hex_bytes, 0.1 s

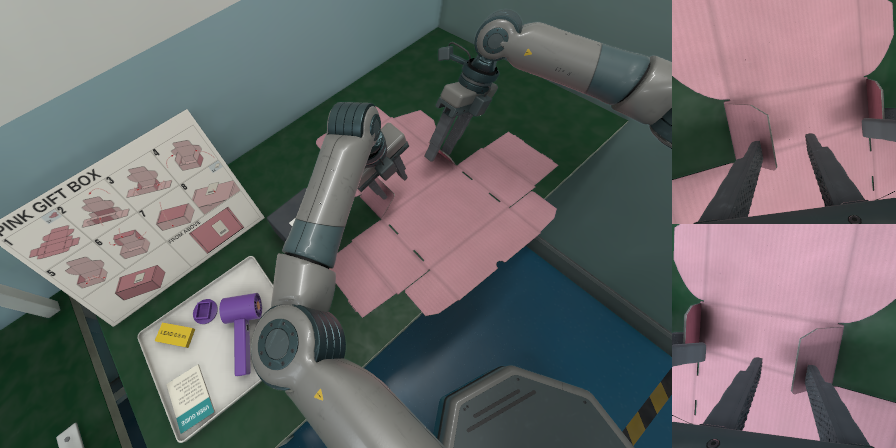R 179 617 523, -28 94 -20, 76 35 55, 52. L 58 617 437, 28 94 21, 76 -35 54, 52. Base. Camera 1441, -10 87 48, 99 12 0

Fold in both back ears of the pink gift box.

7E08637B479A8027FB9717EF79B7A986A7F4817973800800800
